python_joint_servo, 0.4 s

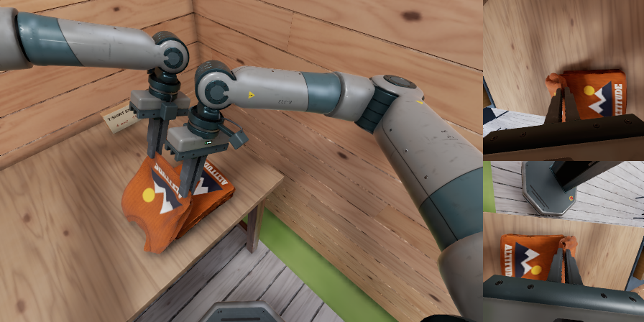R joints 79 12 -81 110 -84 79 -124, 416 122 980, -28 33 -90, -58 69 43, 7. L joints 102 30 -111 101 106 -98 -73, 538 225 980, -28 33 -90, 58 -69 -43, 7. Torso joints 719. Base. Camera 133 -1 1438, 63 -2 -78, -2 -100 0
right.servo_j([1.385, 0.209, -1.408, 1.926, -1.462, 1.375, -2.157])
right.gripper.move(0.007)
left.servo_j([1.788, 0.523, -1.936, 1.754, 1.845, -1.713, -1.270])
left.gripper.move(0.007)
torso.move(0.719)
base.move(0.000, 0.000, 0.000)

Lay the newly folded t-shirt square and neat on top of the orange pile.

right.servo_j([1.309, 0.289, -1.389, 1.884, -1.431, 1.345, -2.300])
right.gripper.move(0.005)
left.servo_j([1.732, 0.409, -1.958, 1.609, 1.845, -1.756, -1.305])
left.gripper.move(0.004)
